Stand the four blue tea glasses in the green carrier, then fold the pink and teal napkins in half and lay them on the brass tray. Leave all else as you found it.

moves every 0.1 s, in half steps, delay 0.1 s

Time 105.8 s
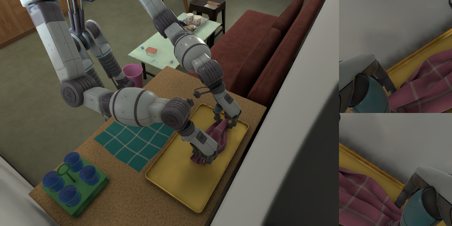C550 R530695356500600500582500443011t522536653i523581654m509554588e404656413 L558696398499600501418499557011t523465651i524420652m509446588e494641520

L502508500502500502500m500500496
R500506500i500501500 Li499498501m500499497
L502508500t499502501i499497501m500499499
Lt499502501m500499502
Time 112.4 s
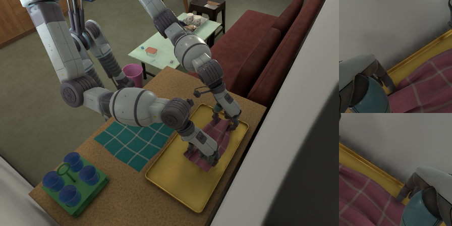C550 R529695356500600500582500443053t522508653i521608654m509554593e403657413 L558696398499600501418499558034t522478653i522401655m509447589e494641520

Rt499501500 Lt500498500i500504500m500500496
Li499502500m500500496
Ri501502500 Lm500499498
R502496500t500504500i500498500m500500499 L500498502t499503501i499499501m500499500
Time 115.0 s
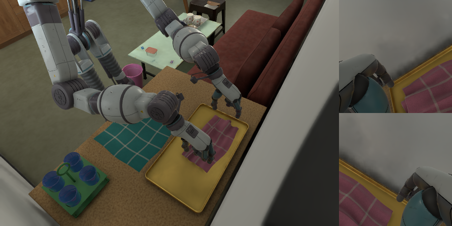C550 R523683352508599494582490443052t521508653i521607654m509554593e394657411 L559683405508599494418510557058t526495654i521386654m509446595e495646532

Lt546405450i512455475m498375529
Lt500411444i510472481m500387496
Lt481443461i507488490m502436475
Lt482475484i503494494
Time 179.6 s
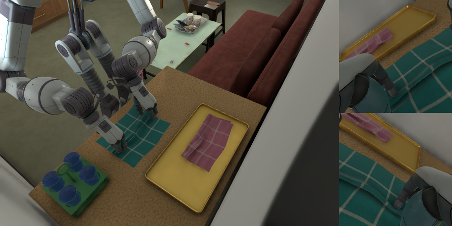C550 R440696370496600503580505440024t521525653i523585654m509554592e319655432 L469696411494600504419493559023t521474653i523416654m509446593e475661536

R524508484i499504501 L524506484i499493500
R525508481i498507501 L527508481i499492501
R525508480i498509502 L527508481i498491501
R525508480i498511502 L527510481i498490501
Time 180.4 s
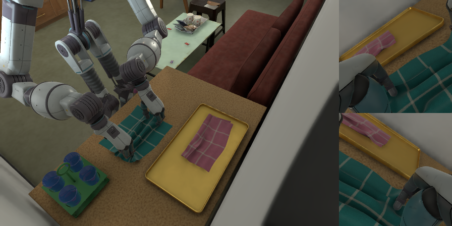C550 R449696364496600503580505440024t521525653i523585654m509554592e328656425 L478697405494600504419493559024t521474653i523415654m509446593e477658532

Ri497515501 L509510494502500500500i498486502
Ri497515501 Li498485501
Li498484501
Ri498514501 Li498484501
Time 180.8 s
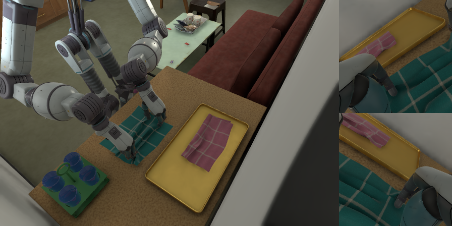C550 R450696363496600503580505440026t521525653i522590654m509554592e330657424 L478696404494600504420493559025t521474653i522413654m509446593e478657531

Li498485501
Rt500503500i499505501
Rt500506499i500497500m500500498 Li498485501
Rt501510499i501492500m500499496
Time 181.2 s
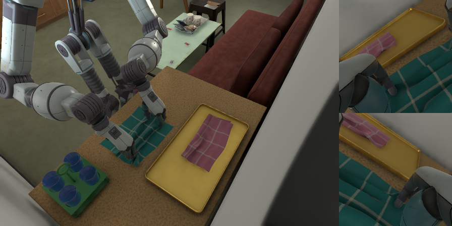C550 R450696363496600503580505441025t521526653i522591654m509554592e330657424 L478696404494600504420493559026t521474653i522411654m509446593e478657531

Ri501492499
Rt500504500i500495500m500500496 L508512499
Ri501496499m500500496
Rm500500496 Li498485501
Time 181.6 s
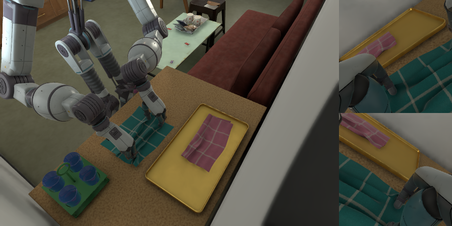C550 R451696363496600503580504440015t522535652i522587654m509554588e330657424 L479696403494600504420493559026t521474653i522410654m509446593e478657531

Rt500499500m500500496
Ri500498500m500501498
Rt500498500m500501501
Rt500497501i500499501m500500503
R498498500m500500504 L506498499
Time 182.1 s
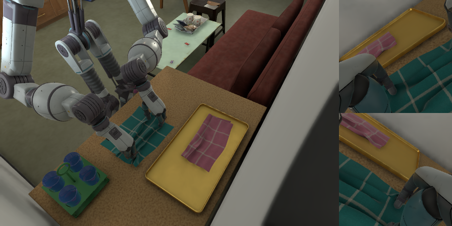C550 R451696363496600502580504440017t522534652i522588654m509554584e330657424 L479696404494600504420493559026t521474653i522410655m509446593e478657531

R498480500503498506500m500500504 L506482499
R487464506 L493466507
R471456519t500501500i500499500m500500503 L471456521t500494499i501501499e503498504
R451470535502500502500t500497500i500501500m500500503 L451470535t501483497i503516498m500500497e494508515
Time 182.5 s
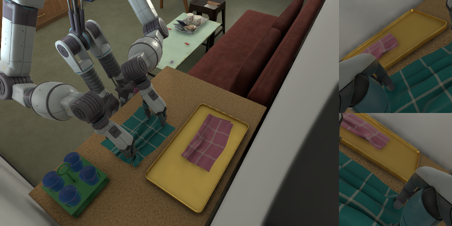C550 R450692363494600503581507441019t521531653i522587655m509554588e329655422 L479693404494600504419493559033t521474653i520396656m509446593e478657530

R442486540t500495500i499503500 L442486542t500501500i501495499m499500500e486516523
R438498541m499500503 L441500545i500495500e480520528
R440502543 L443504544i499494500m500500502e480518526
R440502543 L442502542i500506500e480518526
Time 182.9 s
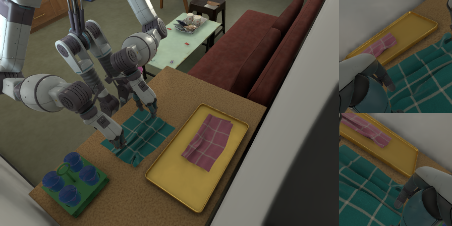C550 R438687371494600504580507441024t521527653i522589655m509554592e318653428 L467688412494600504419493559028t521470653i521397655m508446592e476660535

R440504541t500499500 L440504543i500510500e478518524
R449512535 L449514537i500511500e480516524
R460524529 L462526529t501492499i501506500m500500499
R477534518 L476534516t500501500i500501500m499500500
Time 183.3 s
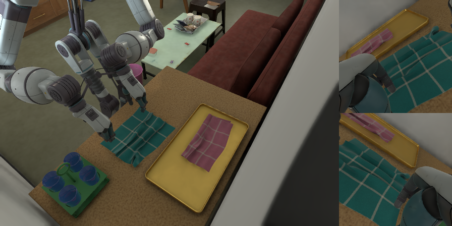C550 R427688380494600504580507441026t521526653i522590655m508554593e306649439 L456689421494600504419493559029t521474653i521405655m509446593e472664541

R489536506 L489536506t500501500i500502500m499500500
R496532501 L498530502t500497499i501507499m500500499
R500522500 L500522500t500501500i500501500m501500500
R500510502 L500512500i500501500
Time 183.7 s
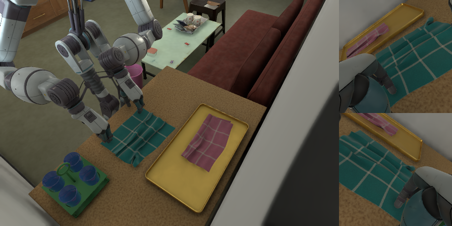C550 R423694382494600504580508441026t521526653i522590655m508554593e303649444 L453695423494600505419493559026t521473653i522408655m508446593e469666544

R498510502i500502500 Lm500500501
Li500499501
hold
Lt500501500
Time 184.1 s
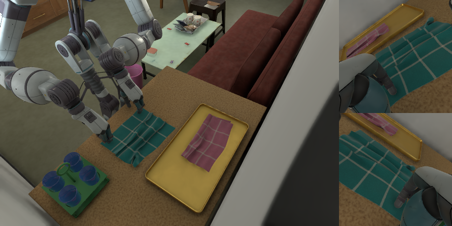C550 R423695382495600504580507441026t521526653i522590654m508554593e303649445 L453696423495600504419494559025t521474653i522410655m509446593e469666545

R496508503 L496510503
R493508505 L493508507
R488506510 L488508510
R482506513 L484506513
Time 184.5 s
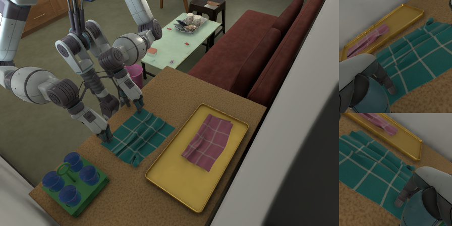C550 R422695383495600503580506441027t521526653i522593655m508554593e302649445 L452696424495600503419494559027t521474653i522407655m509446593e469666545

R478506514 L481506517i500504499
R476506514i500494500 L477506518i500506499
R476506516i500493500 L477506518i500507499
R476504516i501492499 L479504518
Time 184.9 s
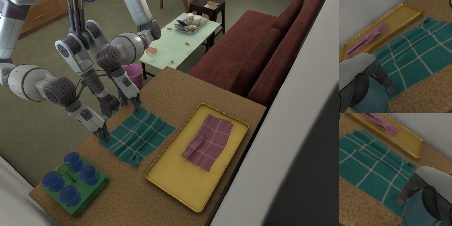C550 R419695385495600503581506441029t521526653i521595655m508554593e299647448 L448696427495600504419494559028t521474653i521407655m509446593e467667547

R476504514i501491499 L481504517i501506499
R478504514i501492499 L478504516
R480504514 L478504516i500504500
R480504514 L480504516502500502500
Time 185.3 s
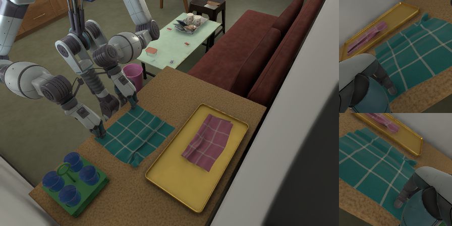C550 R414695388494600504581507441025t521525653i522589655m508554593e295645452 L444696430495600504419493559026t521474653i522411654m509446593e465668549

R484504511502500502500 L488504510
L493506505
hold
Ri500498500
hold
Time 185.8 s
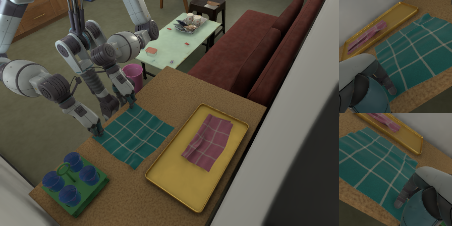C550 R412695390494600504581507441025t521525653i522589655m508554593e292643455 L442696432495600504419493559026t521474653i522410655m509446593e463669550

L494506503
Ri500499500 L493508505
L489508508
L486508511503502504500
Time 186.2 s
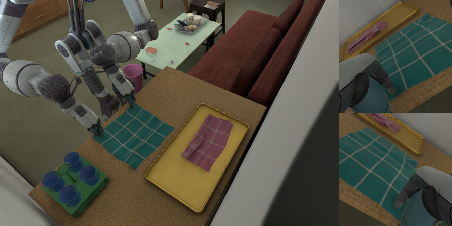C550 R412695390494600504581507441025t521526653i522589655m508554593e292643455 L441696432495600504419493559027t521474653i522409655m509446593e463669551

Ri500499500 L484508513
Ri499500500 L484508513
L487508508
Ri500501500 Li501506499
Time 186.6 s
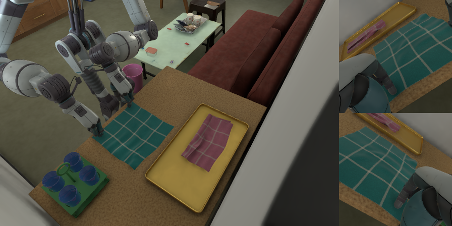C550 R412695390494600504581507441025t521526653i522589655m508554593e292643455 L439696434494600504420493559027t521474653i522408655m509446593e462670552

L496508503
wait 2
Ri499501500
Li501506499
R500492500i499502500 L498494502
R500474498 L498474500
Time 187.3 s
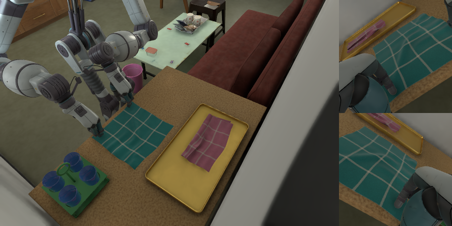C550 R412695390494600505581507441026t521526653i522589654m508554593e292643455 L439696434494600504420493559026t521474653i522409655m509446593e462670552

R514462487i500501500 L516460485i499500500
R534462476 L539464469i499496501e525484465
R552474463 L557480456e532480462
R561490455500502500500 L566494448e531480466
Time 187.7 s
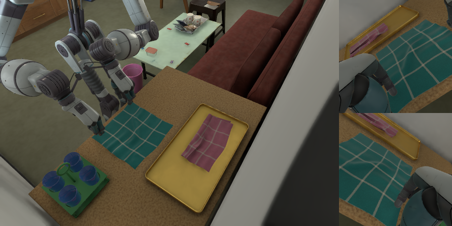C550 R416688387494600505581507441026t521526653i522591655m508554593e295643449 L443689431494600505420492559025t521474653i522412654m509446593e464668548

R563500453 L566500446500502500500
R561500455498500498500 L568500448i500499500
R560500457498500498500 L565502450
R558502458 L565502452498500498500e528480471
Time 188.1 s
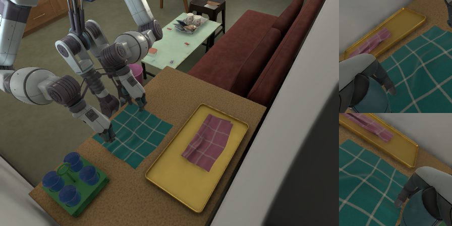C550 R429687377494600504580507441026t521526653i522591655m508554593e307649436 L458689419494600506420491560026t521474653i522410655m509446593e470664540

R549512465 L555508456e524482476
R538524473 L547520464e516488485
R522530484 L527530479
R507532495 L513534492
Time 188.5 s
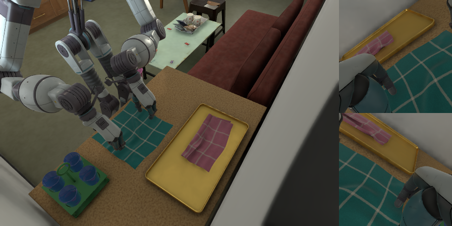C550 R439691370494600504580507440026t521526653i522591655m508554593e317652428 L469692410494600506420492560026t521474653i522410655m509446593e474661534

R498528500 L502532500
R498520502 L500524502
R500512502 L500514502
L498512502
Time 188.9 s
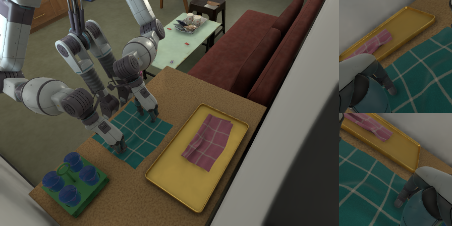C550 R439695369495600504580506440026t521526653i522591654m508554593e318653429 L470696410495600504420493560026t521474653i522411654m509446593e473661535

R500506500500500500500
Li500499500
Ri500500501 Li500498500
R496506503 L496510503
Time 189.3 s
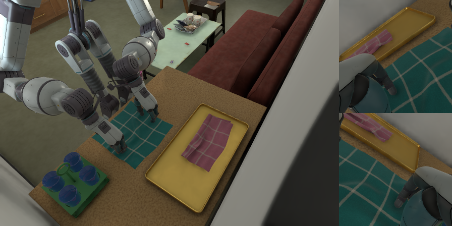C550 R439695369495600503580506440026t521526653i522590654m508554593e318653430 L470696410495600504420494560026t521474653i522410654m509446593e473661536

R493506505 L493508505i500498501
R487506508 L488508510
R484508511 L484508513
R480508514i500495499 L480508516i500503500
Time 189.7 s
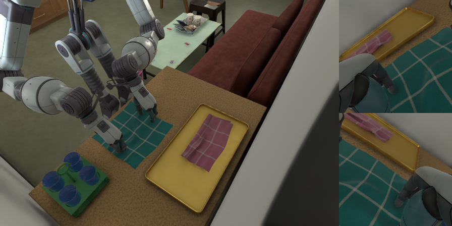C550 R438695370496600503580505440028t521526653i521594656m508554593e317653431 L469696410495600504420494560028t521474653i522406655m509446593e473662536

R478508516502500502500i501492499 L479508518502500502500i500507499
R478506516i501491499 L477508518i500508499
R478506514i501491499 L476506516i501509499
R480506514i501491499 L478506514i501509499
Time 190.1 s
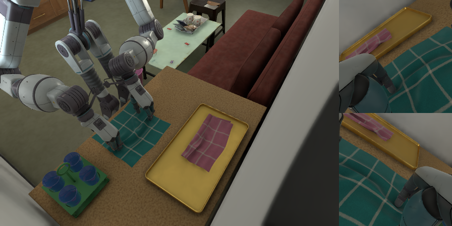C550 R434695374497600503580504440028t521525653i522593655m508554593e313652434 L465696414495600503420495560029t521475653i521405655m509446593e471663539

R480506514 L480506514i501509499
R484504511 L486506513
L491504508502500500500
Li500504500
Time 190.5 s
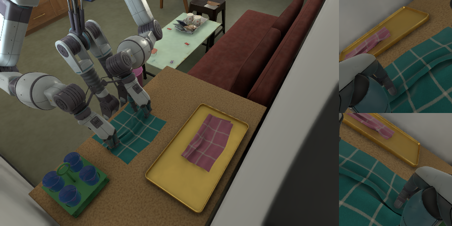C550 R431696376496600503580505440025t521525653i522588654m508554593e309651437 L462696416495600503420494560025t521475653i522412654m509446593e469665541

hold
Li500502500
R498492502i500498500 L498492500503500504500i500501500
R500476500503500504500 L500476500503500506500i499500500
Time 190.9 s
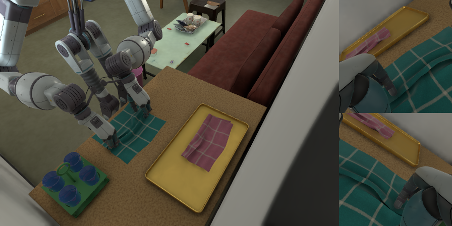C550 R431695376496600503580505440025t521525653i522587654m508554593e309651437 L461696416496600504420494560025t521474653i522413654m509446593e469665541

R514464489503502506500i499502500 L512464490503500506500i500498500
R531464479i499503500 L531466479i499497500
R545478468503500504500i499503500 L544478470i500497500e526480471
R551492463i500502500 L553492465500500502500e528478473
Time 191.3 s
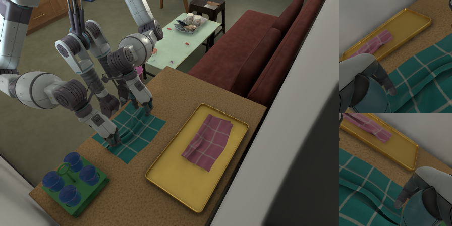C550 R435689373493600505579508440025t521526653i522588654m508554593e313651431 L465690413493600506420491560025t521474653i522412654m509446593e471663537

R547508466 L547510468
R538518473i500501500 L538520475
R522526486 L520528486
R509528494 L509528494
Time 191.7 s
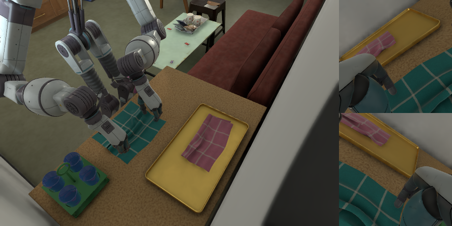C550 R444691366492600506579510440026t521526653i522590655m508554593e323653423 L475692407492599506420490560026t521474653i522410655m509446593e475659532

R500528500 L502526500
R500520500 L500520500
R500510500 L498512500
hold
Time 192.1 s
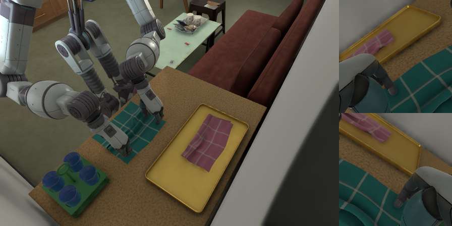C550 R445695366493600506579509440026t521526653i522590654m508554593e324654423 L475696407492600506420490560026t521474653i522411654m509446593e474660533

hold
Li499499500
R500506500
hold
R498506500i499502501 Li499498501
hold
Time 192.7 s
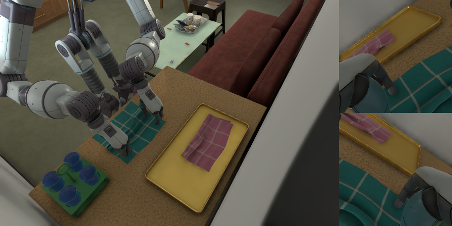C550 R445695366493600505579508440026t521526653i522589654m508554593e324654424 L475696407493600505420491560026t521474653i522410654m509446593e474660533

L498508500
R500508500
L500508500
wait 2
R500508498
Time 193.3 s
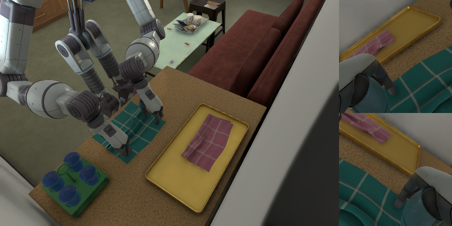C550 R445695366494600505579508440026t521526653i522590655m508554593e324654424 L475696407493600505420491560026t521474653i522410655m509446593e474660533

R503508495i499503500 L504508497i500498500
R507508493 L509508494
R512508490 L512508490i499497500
R516508487 L516508487
R518508485i499507501 L520508486i499493501
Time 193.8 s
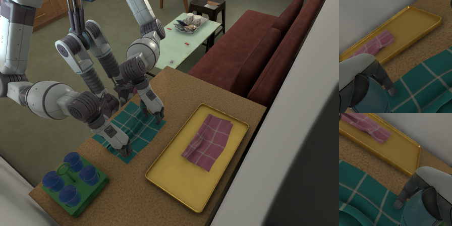C550 R446695365493600505579508440024t521526653i522586654m508554593e325654423 L476696406492600505420491560024t521474653i522413654m509446593e474660532

R519508483500500502500i499508501 L522510486502500500500i499492501
R521508482i498510501 L522510486i499491501
R521510482 L524510486i498490501
R520510484i498511501 L526510485i498488501
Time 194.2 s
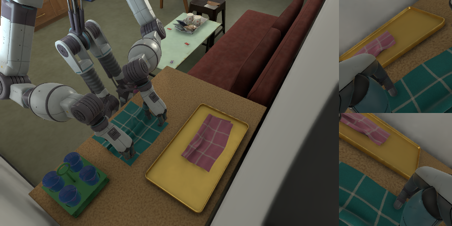C550 R449695362493600505580509440024t521526653i523586654m508554593e329655420 L480696403493600505420491560024t521474653i523415654m509446593e475658530

R521510482i498512501 L526510485
R521510482i498513501 L524512486i498487501
R521510482i498514501 L524512486i498487502
R521510482 L524512486i498486502
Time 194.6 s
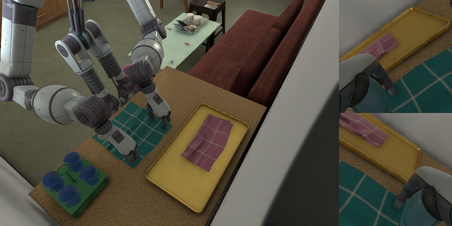C550 R453695359493600505580509440024t521526653i522587654m508554593e333655418 L484696400493600505420491560024t521474653i522414654m509446593e476657528

R518512485i498513501 L522512486i498485502
R512512490
Ri498513502 L510512496i498485501
Ri498514502 Li498484501
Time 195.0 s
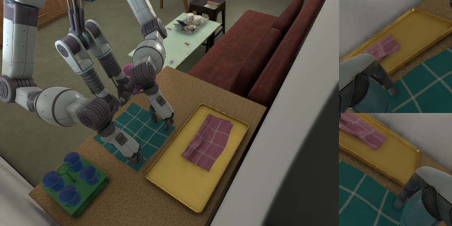C550 R456695357493600505580508440025t521526653i522588654m508554593e337655416 L487696398493600505421491560025t521474653i522412654m509446593e477656526

hold
Ri498515501
R501506496503500504500 L506508499i498486501e511492496
R501494496 L506494499e530482495
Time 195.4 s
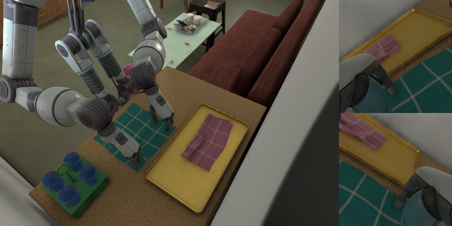C550 R456695357493600505580508440025t521526653i522589655m508554593e337655416 L487696398493600505421492560026t521474653i522410655m509446593e477656526

R494484501500500502500 L499484504e533480501
R478478516498500498500i499500500 L478478516500500498500i500501500e516494509
R460478529497500496500i501490500 L458482529497500496500i501511499e497508521
R451490537497500494500i501488499 L449492537497500494500i502512499e489518528
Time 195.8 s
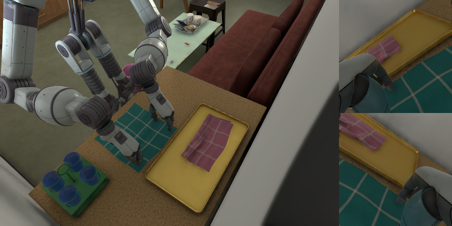C550 R455692358493600505580509440032t521526653i520603656m508554593e334654416 L486693399494600505420492560033t521474653i520397656m509446593e482653527

R453496532495500495500 L453498532497500494500i501509499e486518527
R457504532497500496500i501495499 L458504527497500496500e486518525
R466508526497500496500 L468510524499500496500e487514520
R473516519 L475518519
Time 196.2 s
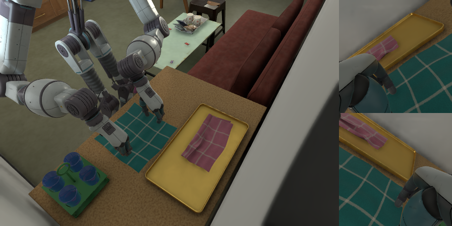C550 R445691365497600502580503440027t521525653i522591655m508554593e323653424 L476692406498600502420497560027t521475653i522409655m509446593e479657533

R482522513500500498500 L482522511
R491526506 L491524506500500500500
R498524502 L498522502
R500516500 L500516500
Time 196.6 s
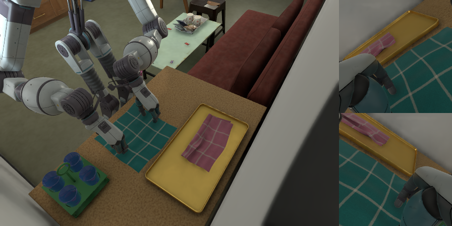C550 R441695368499600501580502440026t521525653i522591655m508554593e318653430 L472696409499600502420498560027t521475653i522409655m509446593e477659536

R500510500 L500512500
L498512500
hold
hold
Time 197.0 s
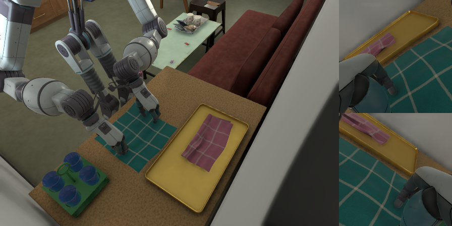C550 R441696368499600501580501440026t521525653i522590654m508554593e318654430 L472697409500600501420499560026t521475653i522410654m509446593e477660536

R500504500 L500506500
R500498500i499500501 L500502500i500500501
R504496497500500500500 L504500497500500500500
R507498495 L505500495497500496500
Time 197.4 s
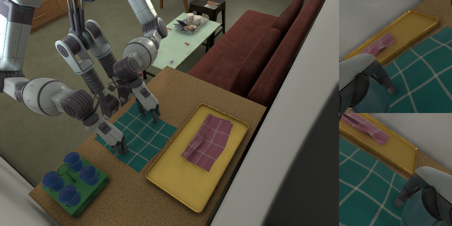C550 R441696368499600501580501440027t521525653i522591655m508554593e318654430 L472697409500600501420499560027t521475653i522409655m509446593e477660536

R507502495 L506504497
R504506497i500499499 L504508499
R502508500 L502510500
R500510500 L502514500i500500499
